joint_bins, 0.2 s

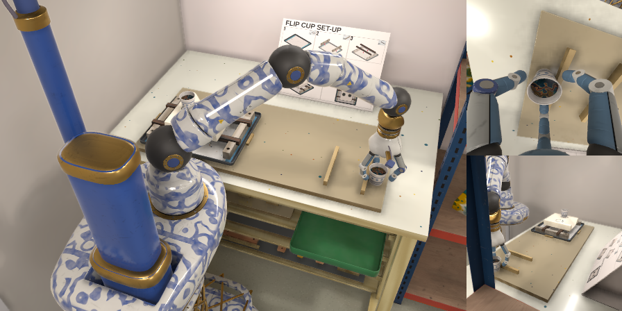R joints 52 56 -6 68 6 56 -133, 398 -480 60, 0 0 -100, 27 96 0, 67, tips 0 -41 146, 36 21 146, -36 21 147. Torso joints 540. Base. Camera -614 -458 995, 68 29 -67, 36 -93 -4

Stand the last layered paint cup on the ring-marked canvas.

128 128 128 128 128 128 128 97 128 135 128 122 125 128 133 125 128 128 128 128 128
